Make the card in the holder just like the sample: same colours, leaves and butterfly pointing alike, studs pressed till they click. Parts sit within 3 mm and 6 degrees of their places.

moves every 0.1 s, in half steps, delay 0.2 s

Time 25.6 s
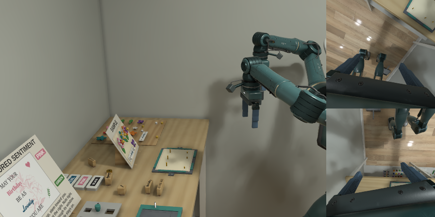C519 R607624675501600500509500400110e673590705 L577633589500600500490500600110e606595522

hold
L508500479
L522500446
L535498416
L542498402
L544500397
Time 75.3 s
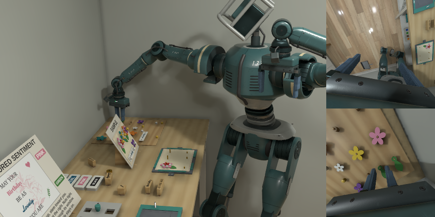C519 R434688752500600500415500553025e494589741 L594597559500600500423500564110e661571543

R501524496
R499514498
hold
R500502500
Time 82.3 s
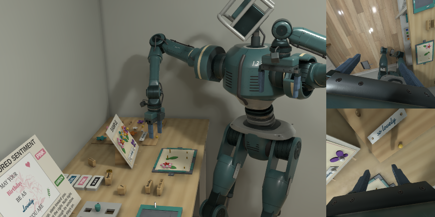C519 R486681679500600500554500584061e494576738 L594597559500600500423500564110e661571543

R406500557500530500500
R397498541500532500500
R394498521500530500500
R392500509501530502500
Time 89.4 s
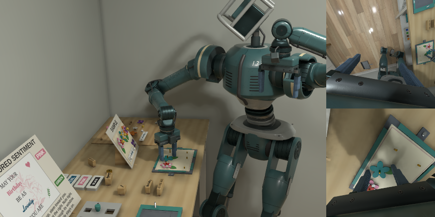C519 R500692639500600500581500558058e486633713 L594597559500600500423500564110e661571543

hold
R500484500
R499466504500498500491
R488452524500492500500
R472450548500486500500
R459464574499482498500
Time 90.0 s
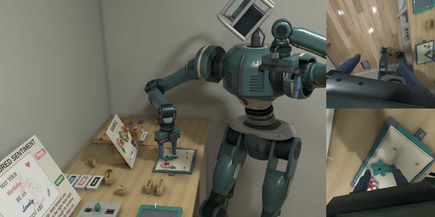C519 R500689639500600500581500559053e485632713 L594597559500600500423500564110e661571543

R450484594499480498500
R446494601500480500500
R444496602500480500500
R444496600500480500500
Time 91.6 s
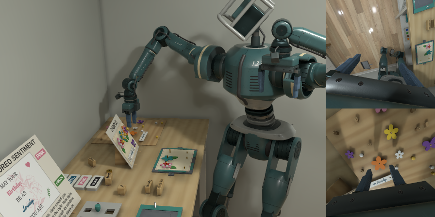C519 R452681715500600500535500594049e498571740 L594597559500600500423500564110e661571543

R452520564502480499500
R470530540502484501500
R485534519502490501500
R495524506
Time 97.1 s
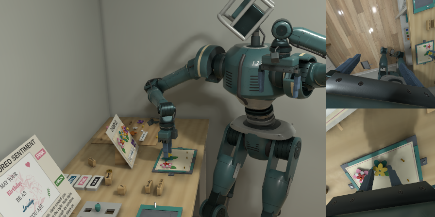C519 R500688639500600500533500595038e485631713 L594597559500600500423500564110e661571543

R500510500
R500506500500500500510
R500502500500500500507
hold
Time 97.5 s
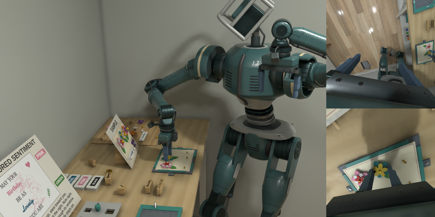C519 R500691639500600500533500595038e485632713 L594597559500600500423500564110e661571543

hold
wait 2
R500484500
R497466505500500500492
R487456527500504500500
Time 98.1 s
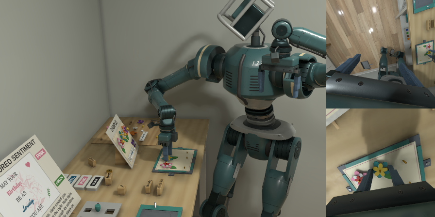C519 R500691639500600500533500595045e485632713 L594597559500600500423500564110e661571543

R475454551500510500500
R464468577500514500500
R455486595500514500500
R451496602500514500500
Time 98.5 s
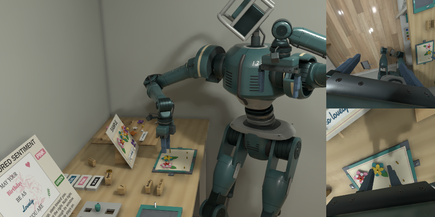C519 R497683644500600500536500593037e484624719 L594597559500600500423500564110e661571543

R449496603500514500500
R449496605500514500500
R449496605500514500500
R451498602500514500500
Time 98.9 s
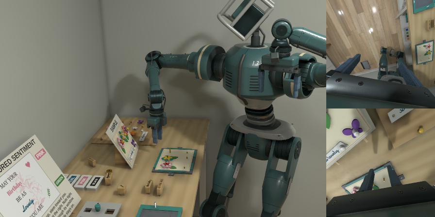C519 R488681662500600500544500590037e487596734 L594597559500600500423500564110e661571543

R449498605499514502500
R451498604499514502500
R451496604500512500500e529460508
R451498604502512499500
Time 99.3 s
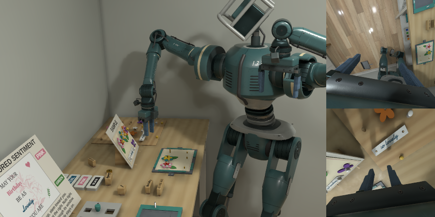C519 R477681687500600500554500584037e494572737 L594597559500600500423500564110e661571543

R451498602500514500500
R453500601501514502500
R456502598501512502500
R461510588502512499500
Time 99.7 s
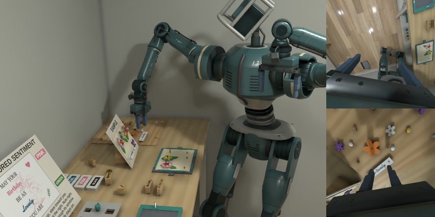C519 R466681709500600500562500579037e500565739 L594597559500600500423500564110e661571543

R467520572502512499500
R479530544500510500500
R492534521500506500500
R498522507
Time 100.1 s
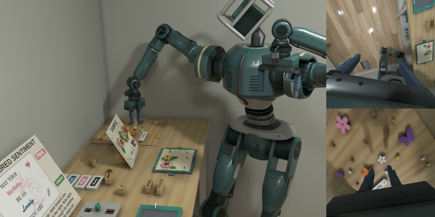C519 R457684727500600500569500572037e501568742 L594597559500600500423500564110e661571543

R499508502
hold
hold
R502512499
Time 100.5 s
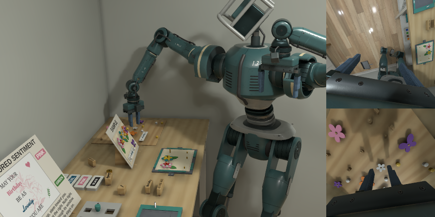C519 R456688730500600500571500570037e499572742 L594597559500600500423500564110e661571543

R502522499
R500522500
R498512501
R498506501
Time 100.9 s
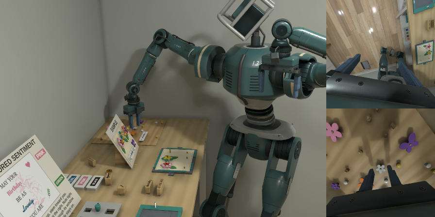C519 R456691730500600500571500570037e498573741 L594597559500600500423500564110e661571543

R500502500
hold
R500500500500500500485
hold
hold
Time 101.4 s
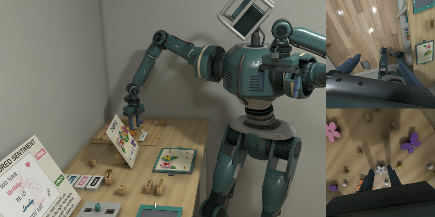C519 R456693730500600500571500570037e498575741 L594597559500600500423500564110e661571543

hold
hold
hold
R500484500
R503466495500498500500
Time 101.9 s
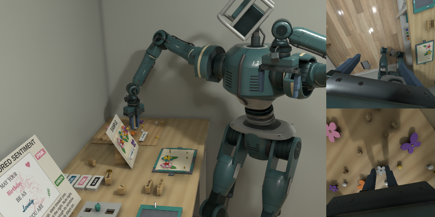C519 R456693730500600500571500570026e498575741 L594597559500600500423500564110e661571543

R512450476500494500500
R523448451500490500500e523458500
R534464425500488500500e512468492
R541484407500488500500e495480485
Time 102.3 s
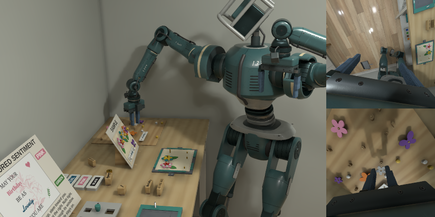C519 R458685727500600500569500572026e500570741 L594597559500600500423500564110e661571543

R545498397499488498500e484492482
R546502395499486498500e481502487
R548504394499486498500
R549502396500486500500
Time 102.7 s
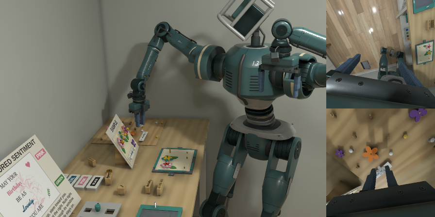C519 R467681707500600500562500579026e500565738 L594597559500600500423500564110e661571543

R549502396500486500500
R548502394498488499500
R549504396499488498500
R551504395499486498500
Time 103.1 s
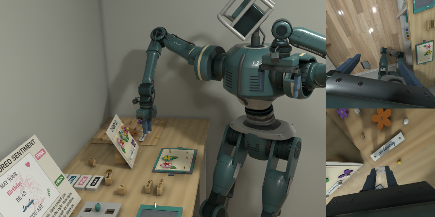C519 R477681685500600501553500585026e495571736 L594597559500600500423500564110e661571543

R551504395500486500500
R549502396500486500500
R549502396500486500500e482664445
R548504400500486500500
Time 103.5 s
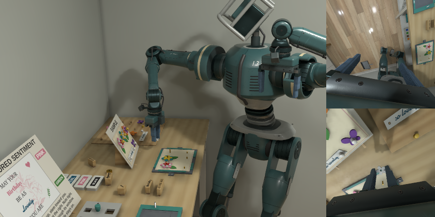C519 R488681663500600500545500589026e487594734 L594597559500600500423500564110e661571543

R542508410500486500500
R536514425500486500500
R525522451500490500500
R515528473500494500500
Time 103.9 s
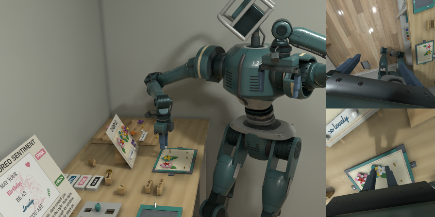C519 R497682644500600500536500593026e485625720 L594597559500600500423500564110e661571543

R507520488
hold
hold
hold
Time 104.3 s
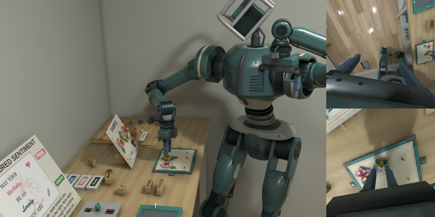C519 R499686638500600500532500595026e486634712 L594597559500600500423500564110e661571543

R499506502
R499512502
R499518502
R500518500
R500514500
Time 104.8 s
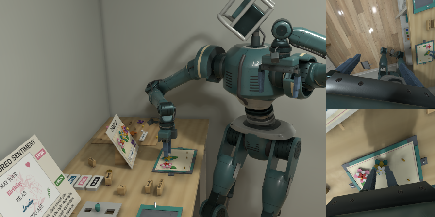C519 R499688638500600500532500595026e486634713 L594597559500600500423500564110e661571543

R500508500500498500510
R500504500500498500507
hold
hold
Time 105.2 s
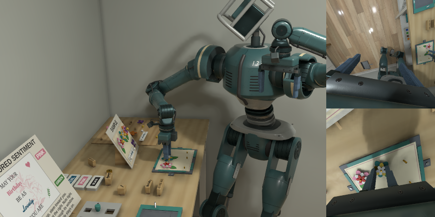C519 R499690638500600500532500595026e486635713 L594597559500600500423500564110e661571543

hold
hold
hold
hold
hold
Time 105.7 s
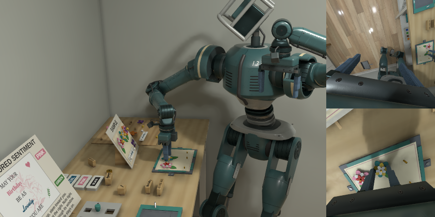C519 R499690638500600500532500595033e486635713 L594597559500600500423500564110e661571543

hold
R500484500
R497466505498502501492
R485456525498512501500
R465458550498524501500
R449472575498530501500
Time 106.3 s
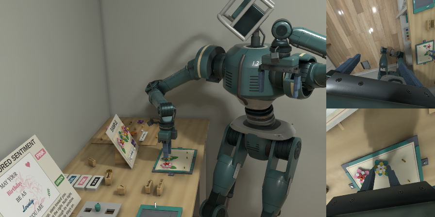C519 R499687639499600499532501595033e486633713 L594597559500600500423500564110e661571543

R441488590498532501500
R436496596498532501500
R436498594498530501500
R435496596499530502500
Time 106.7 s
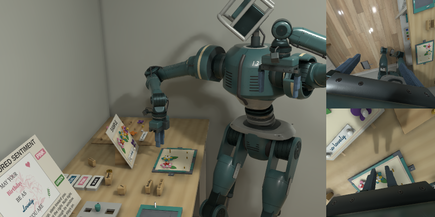C519 R489681653499600498550502586025e486614729 L594597559500600500423500564110e661571543

R435496598499532502500
R433496599499532502500
R435496596499530502500
R436496596499530502500
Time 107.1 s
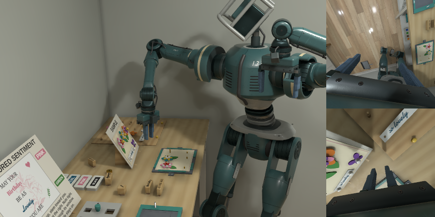C519 R476681673498600498568503573025e489582735 L594597559500600500423500564110e661571543

R435496598499532502500
R437498598499530502500
R437498598499530502500
R437498598499530502500
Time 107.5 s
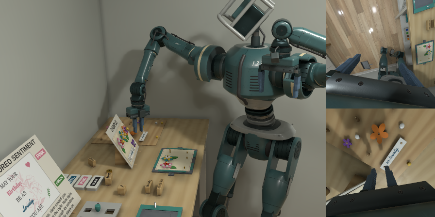C519 R462681694497600497583504555025e494569735 L594597559500600500423500564110e661571543

R439498597501530502500
R441500597501530502500
R439500597501532504500
R439498597501532504500
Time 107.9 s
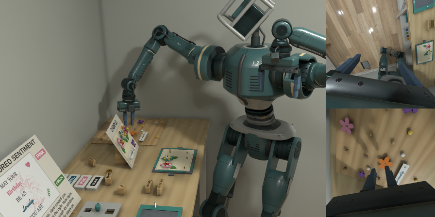C519 R449681714495600498593506535025e497569738 L594597559500600500423500564110e661571543

R439498597501530502500
R440500595501530502500
R440504593501530502500
R447512582501530504500
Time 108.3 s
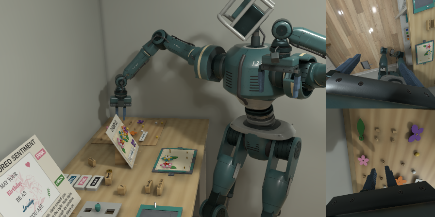C519 R435681735493600499599507513025e496576740 L594597559500600500423500564110e661571543

R457522567501528504500
R471530544501522502500
R487534519501514502500
R495524506502508501500
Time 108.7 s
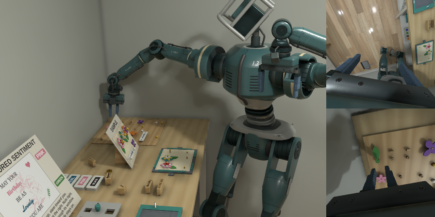C519 R425683751492600500599508493025e491588738 L594597559500600500423500564110e661571543

hold
hold
hold
R500512500
